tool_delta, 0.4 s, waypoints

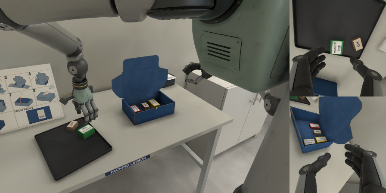R 249 372 928, -79 47 39, 2 -62 78, 37, tips 0 -28 145, 23 26 147, 0 26 147, -23 27 146. L -266 464 661, -5 100 5, -78 -7 63, 65, tips 0 42 145, 23 -40 147, 0 -41 147, -23 -41 147. Base. Camera 577, 1 48 88, 100 -2 0

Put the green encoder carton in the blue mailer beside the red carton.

R500500500t500500500i500500500m500500500r500500500 L505497559500500500493t500494500i500503500m500504500r500503500 B500500500
